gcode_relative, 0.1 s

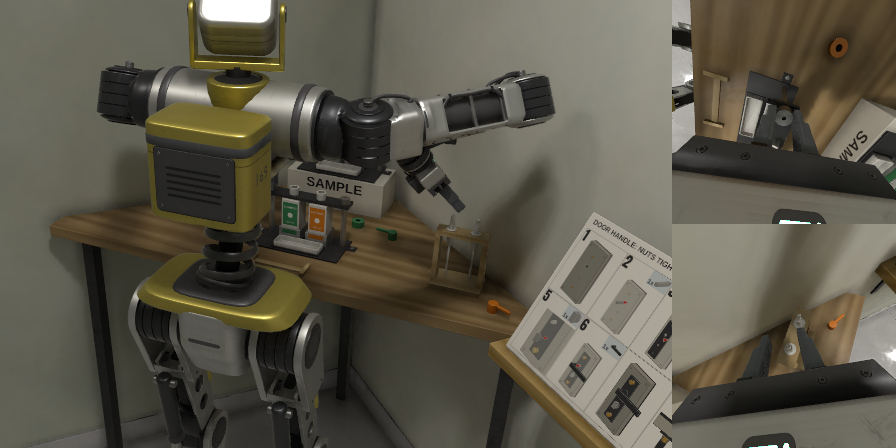R 389 -335 201, 33 -61 -72, -88 -47 0, 36. L 459 112 134, 0 0 -100, 100 7 0, 22. Base. Camera -1036 -500 848, 85 26 -45, 31 -95 5

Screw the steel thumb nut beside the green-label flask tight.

T2 G91 G1 X0.1 Y0.0 Z-0.5 A0.1 B-0.2 C-11.6 S0.0
